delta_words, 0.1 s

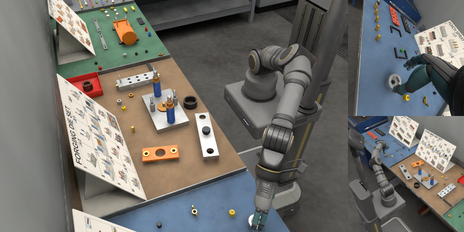R 193 751 397, 0 100 0, -44 0 -90, 57, tips 13 5 105, 20 75 105, 5 75 105. Base. Camera 825, -4 69 73, 100 5 0

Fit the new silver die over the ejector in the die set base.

R left 1 down 3 away 1 ccw 5 open 1t500500500i500500500m500499500 B500500500
